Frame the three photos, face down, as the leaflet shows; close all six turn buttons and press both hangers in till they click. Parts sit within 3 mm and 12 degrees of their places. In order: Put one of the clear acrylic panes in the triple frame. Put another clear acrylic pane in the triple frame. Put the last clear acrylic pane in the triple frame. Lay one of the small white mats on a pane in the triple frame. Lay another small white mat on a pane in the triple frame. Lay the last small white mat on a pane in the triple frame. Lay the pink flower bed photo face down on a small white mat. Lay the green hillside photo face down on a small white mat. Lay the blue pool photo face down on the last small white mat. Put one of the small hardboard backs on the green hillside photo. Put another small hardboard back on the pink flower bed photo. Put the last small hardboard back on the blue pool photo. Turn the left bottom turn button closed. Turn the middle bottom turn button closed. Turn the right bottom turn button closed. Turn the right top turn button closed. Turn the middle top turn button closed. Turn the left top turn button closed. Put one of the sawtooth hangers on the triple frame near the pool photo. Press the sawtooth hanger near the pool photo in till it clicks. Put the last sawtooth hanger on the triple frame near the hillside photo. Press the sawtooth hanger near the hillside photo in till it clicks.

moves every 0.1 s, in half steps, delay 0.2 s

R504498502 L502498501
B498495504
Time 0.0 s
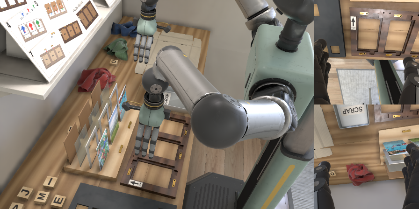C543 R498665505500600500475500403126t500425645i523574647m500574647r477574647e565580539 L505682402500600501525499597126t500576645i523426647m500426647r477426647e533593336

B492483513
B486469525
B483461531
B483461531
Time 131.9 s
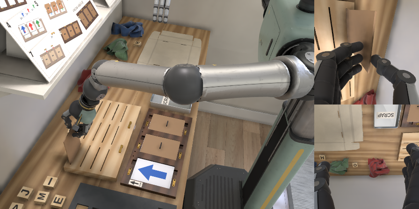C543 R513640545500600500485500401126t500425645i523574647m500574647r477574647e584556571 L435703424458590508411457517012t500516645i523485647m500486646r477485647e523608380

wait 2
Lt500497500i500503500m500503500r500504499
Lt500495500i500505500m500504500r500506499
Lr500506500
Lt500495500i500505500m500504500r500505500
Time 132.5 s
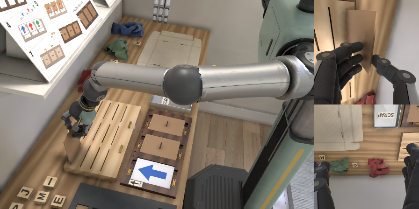C543 R513640545500600500485500401126t500425645i523574647m500574647r477574647e584556571 L435703424458590508411457517011t500515645i523486647m500487646r477487647e523608380

Lt500495500i500505500m500504500r500504500
Lt500501500i500505500m500504500r500499500
Lt500499499i500501499m500499500r500501499
Lt500493497i500503498m500502499r500504498
Lt500486494i500505497m500504498r500507497
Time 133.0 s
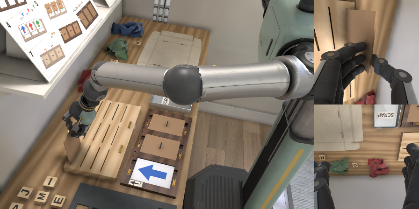C543 R513640545500600500485500401126t500425645i523574647m500574647r477574647e584556571 L435703424458590508411457517005t500513645i523491647m500491647r477491647e523608380

Lt500483492i500508497m500507497r500508497
L503494499t500485493r500508497
L503488499i500508497m500507497
L510476498
L520464496r500508497
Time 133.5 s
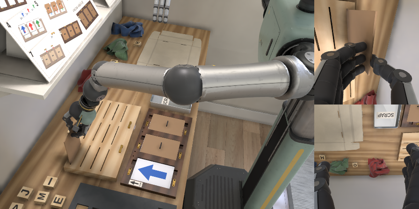C543 R513640545500600500485500401126t500425645i523574647m500574647r477574647e584556571 L435703424458590508411457517001t500510645i523491647m500491646r477492646e523608380

L540456491
L568458484500502500500
L592466476501506498500
L616478468499512497500t500490495i500509496m500507497r500509496
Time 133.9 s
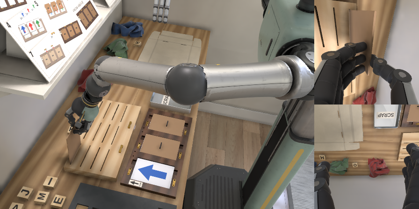C543 R513640545500600500485500401126t500425645i523574647m500574647r477574647e584556571 L439697423458590508411457517000t500509644i523492647m500492646r477492646e525604374

L628488462499516497500e551482409
L630496461499518497500e560486409
L633500461499520497500e566498412
L635502461500522496500e570508416
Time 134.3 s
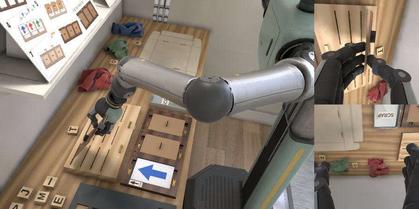C543 R513640544500600500485500401126t500425645i523574647m500574647r477574647e584556571 L465691416460591512413458526000t500508643i523492646m500492646r477492646e538598350

L632504462500522496500e574514423
L628510462499520497500e577520429
L617520466499518497500e571528441
L604528471499516497500
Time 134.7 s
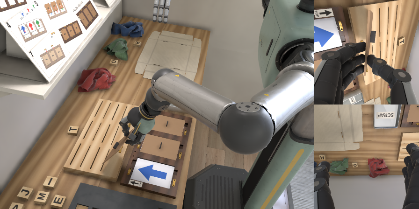C543 R513640544500600500485500401126t500425645i523574647m500574647r477574647e584557570 L494692408463591517417459539000t500508643i523492646m500492646r477492646e555601332

L582528478499512497500
L558522486499508497500e538528476
L533512492499506497500
L513504495
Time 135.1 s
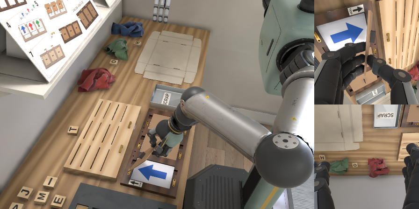C543 R514640544500600500485500401126t500425645i523574647m500574647r477574647e584556570 L514698402466592521421461548000t500508643i523492646m500492646r477492646e568607323

Lt500491496
hold
hold
hold
